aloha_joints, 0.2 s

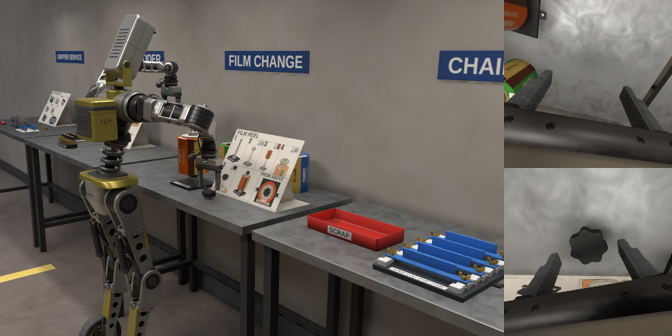R joints 85 89 -114 135 -111 71 -142, 260 -325 56, -1 0 -100, -21 98 0, 81. L joints 130 41 -113 104 -60 88 -122, 409 171 317, 0 0 -100, -3 100 0, 97. Torso joints 475. Base. Camera -1001 -1983 588, 66 72 -21, 74 -67 1
[2.263, 0.712, -1.967, 1.814, -1.052, 1.539, -2.122, 0.89, 1.484, 1.545, -1.985, 2.356, -1.938, 1.232, -2.477, 0.74, 0.475, 0.000, 0.000, 0.000]

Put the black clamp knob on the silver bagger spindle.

[2.263, 0.711, -1.967, 1.814, -1.052, 1.539, -2.122, 0.89, 1.464, 1.540, -1.998, 2.344, -1.962, 1.199, -2.473, 0.74, 0.475, 0.000, 0.000, 0.000]
